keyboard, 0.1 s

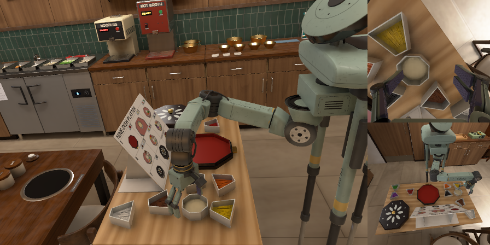R -53 648 665, 0 100 0, -71 0 -70, 108. Base. Camera 731, -5 46 89, 99 10 0

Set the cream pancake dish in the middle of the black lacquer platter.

-
